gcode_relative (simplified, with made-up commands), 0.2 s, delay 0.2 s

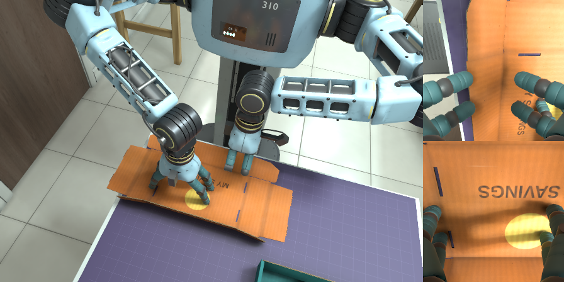R 461 -62 13, 1 0 -100, 0 100 0, 112, tips 19 -66 131, 19 67 131, -19 66 131, -19 -67 131. L 365 56 28, 10 0 -100, 100 0 10, 38, tips 19 27 112, 19 -27 111, -19 -28 112, -19 27 112. Base. Camera 787 74 677, -58 -13 -81, -28 96 5

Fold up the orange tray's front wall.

T1 G91 G1 X0.0 Y0.0 Z0.0 A0.0 B0.0 C0.0 S101.9
T2 G91 G1 X0.0 Y0.0 Z0.0 A0.0 B0.0 C0.0 S36.4
